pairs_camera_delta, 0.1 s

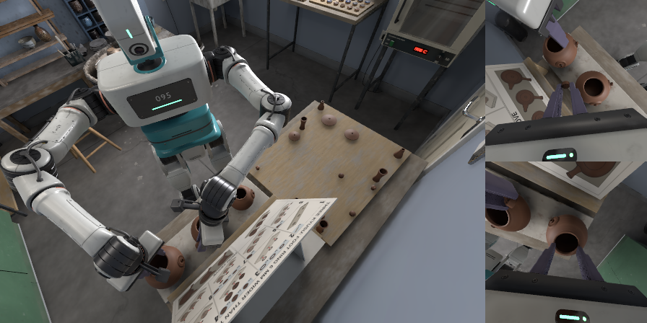R -266 301 652, -9 45 89, -52 74 -43, 54. L -122 245 650, -28 68 68, -20 -73 65, 19. Base. Camera 836, -9 -54 -84

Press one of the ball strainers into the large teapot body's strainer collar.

R: position x=+1 y=+5 z=+8 rotation rx=+0.2 ry=-0.1 rz=+0.0 | L: position x=-32 y=+39 z=+18 rotation rx=-4.6 ry=-2.3 rz=+7.3 grip=-19 | base forward=+0 left=+0 turn_left=+0.0
